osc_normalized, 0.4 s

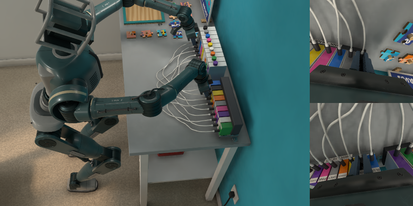R 651 -62 53, 34 1 -94, -2 100 0, 11. L 651 287 53, 35 0 -94, -1 100 0, 11. Base. Camera 260 -1013 1348, 9 57 -81, 99 -11 3

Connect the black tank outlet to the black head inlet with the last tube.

[0.005, 0.004, -0.001, -0.003, 0.010, 0.005, 0.52, 0.011, -0.003, 0.000, -0.008, 0.010, -0.003, 0.52, -0.007, -0.001, 0.001]
